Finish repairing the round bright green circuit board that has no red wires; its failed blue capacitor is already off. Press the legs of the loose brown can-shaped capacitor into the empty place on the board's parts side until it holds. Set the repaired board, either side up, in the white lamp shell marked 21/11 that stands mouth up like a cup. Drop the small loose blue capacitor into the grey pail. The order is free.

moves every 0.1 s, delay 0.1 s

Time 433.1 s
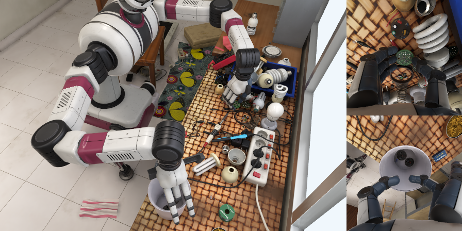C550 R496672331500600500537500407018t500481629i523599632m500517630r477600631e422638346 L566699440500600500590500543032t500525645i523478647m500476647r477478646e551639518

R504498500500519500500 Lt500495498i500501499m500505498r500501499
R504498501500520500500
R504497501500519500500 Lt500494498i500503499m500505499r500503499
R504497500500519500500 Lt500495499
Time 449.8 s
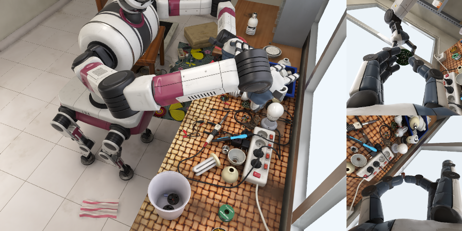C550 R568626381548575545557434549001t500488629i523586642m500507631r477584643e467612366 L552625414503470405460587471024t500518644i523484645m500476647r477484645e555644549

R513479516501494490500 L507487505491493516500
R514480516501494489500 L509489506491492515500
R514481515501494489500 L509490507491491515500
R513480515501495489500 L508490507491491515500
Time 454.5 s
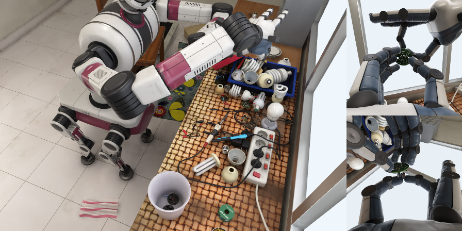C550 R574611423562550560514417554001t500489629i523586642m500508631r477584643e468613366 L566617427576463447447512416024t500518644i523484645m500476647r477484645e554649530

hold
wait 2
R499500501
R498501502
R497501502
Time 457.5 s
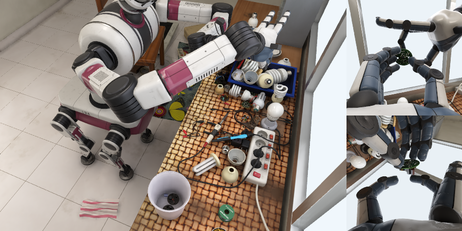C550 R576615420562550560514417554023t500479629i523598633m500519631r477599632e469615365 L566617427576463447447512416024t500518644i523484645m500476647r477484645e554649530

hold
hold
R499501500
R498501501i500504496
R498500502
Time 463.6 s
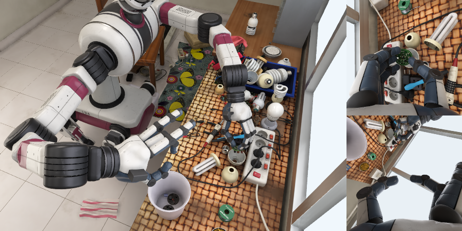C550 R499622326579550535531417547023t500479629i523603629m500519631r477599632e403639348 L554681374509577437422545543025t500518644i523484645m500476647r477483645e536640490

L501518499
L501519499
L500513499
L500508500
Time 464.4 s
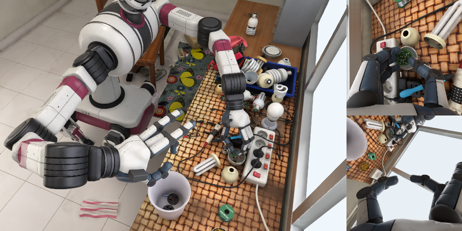C550 R499622326579550535531417547023t500479629i523603629m500519631r477599632e403639348 L555690374509577437422545543025t500518644i523484645m500476647r477483645e536645489

hold
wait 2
L500500500t500497499i500499501m500506499r500499501
Lt500502500i500495501m500503499r500496501
Lt500508501i500492501m500499499r500492501
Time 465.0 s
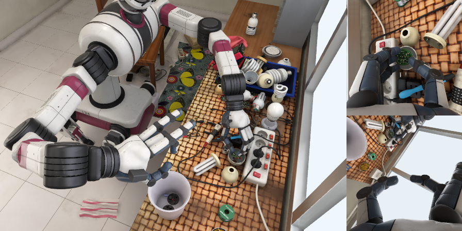C550 R499622326579550535531417547023t500479629i523603629m500519631r477599632e403639348 L555690374510577437422545543025t500518644i523483645m500476647r477483645e536645489

Lt500509501i500491501m500498499r500492501
Lt500508501i500494501
Lm500497501
hold
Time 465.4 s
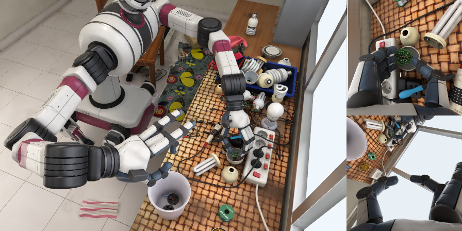C550 R499622326579550535531417547023t500479629i523603629m500519631r477599632e403639348 L555690374509577437422545543034t500526645i523475646m500475646r477475647e536646489

Lr500499500
L501499500m500499500
L501499499m500501499
L501499499
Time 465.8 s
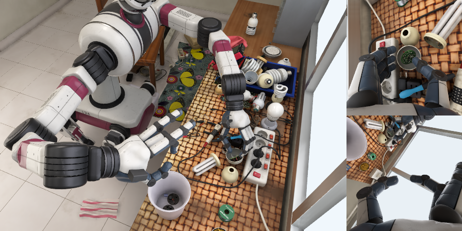C550 R499622326579550535531417547023t500479629i523603629m500519631r477599632e403639348 L555690374510577437422545543037t500528645i523474647m500473647r477474647e536645489

L501499499m500501500
L501499499
hold
hold
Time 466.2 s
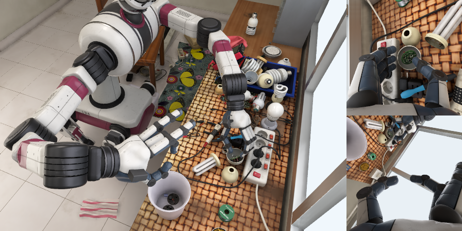C550 R499622326579550535531417547023t500479629i523603629m500519631r477599632e403639348 L556690374509577437422545543036t500528645i523474647m500474647r477474647e536645489

hold
L500497500
L500495500
L500492500
L500490501
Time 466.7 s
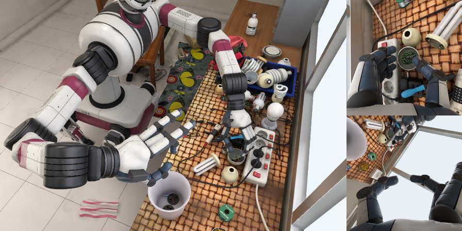C550 R499622326579550535531417547023t500479629i523603629m500519631r477599632e403639348 L556689374510577437422545543036t500528645i523474647m500474647r477474647e536645489

L500484502
L499478505
L497469511
L496464518
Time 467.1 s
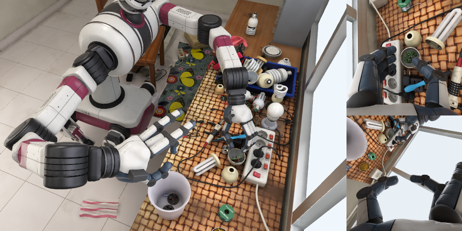C550 R499622326579550535531417547023t500479629i523603629m500519631r477599632e403639348 L555682375510577437422545543036t500528645i523474647m500474647r477474647e536641490

L494464528
L492468536
L491470540
L490470540
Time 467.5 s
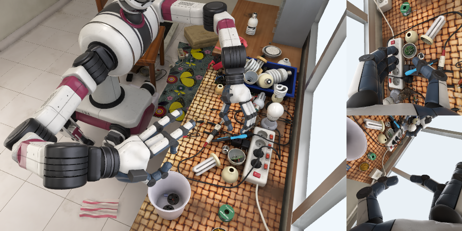C550 R499622326579550535531417547023t500479629i523603629m500519631r477599632e403639348 L553668386510577436422546543036t500528645i523474647m500474647r477474647e543632502

L490472538
L491475535
L493480528
L495486520
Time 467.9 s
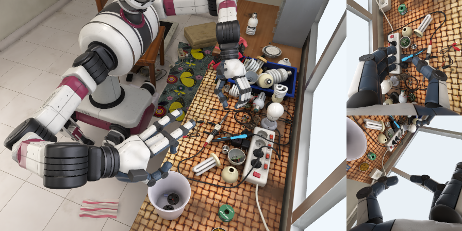C550 R499622326579550535531417547023t500479629i523603629m500519631r477599632e403639348 L549656402510576436422546542036t500528645i523474647m500474647r477474647e548624517

L498493510
hold
L500500500
hold
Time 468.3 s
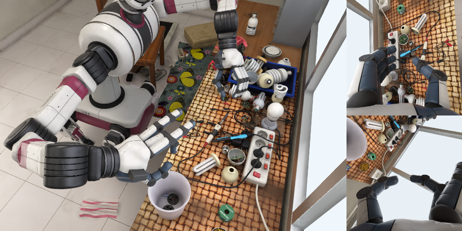C550 R499623326579550535531417547023t500479629i523603629m500519631r477599632e403639348 L548652407510577437422545543036t500528645i523474647m500474647r477474647e549622522

hold
hold
hold
hold
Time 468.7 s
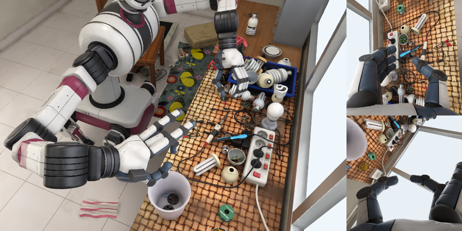C550 R499622326579550535531417547023t500479629i523603629m500519631r477599632e403639348 L548652407510577437422545543036t500528645i523474647m500474647r477474647e549622522

hold
hold
hold
hold
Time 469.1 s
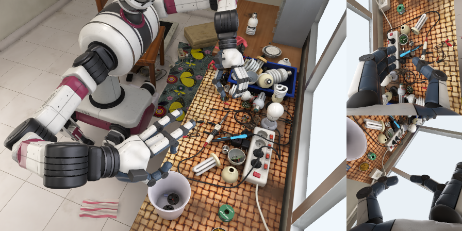C550 R499622326579550535531417547023t500479629i523603629m500519631r477599632e403639348 L548652407510577437422545543036t500528645i523474647m500474647r477474647e549622522

done
